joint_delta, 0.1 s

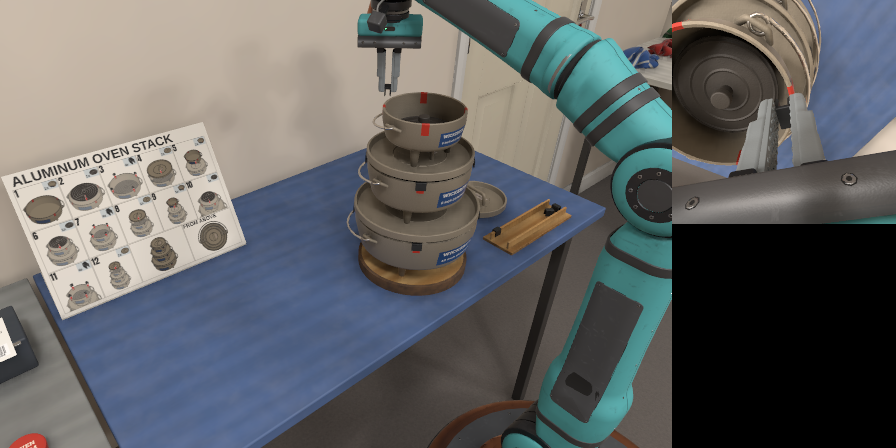R joints 24 -8 80 -1 107 47, 497 -197 415, 0 -1 -100, 94 33 -1, 12. Camera 154 708 762, 37 -74 -57, -90 -44 -1

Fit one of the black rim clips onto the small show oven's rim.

R496499510505488503488
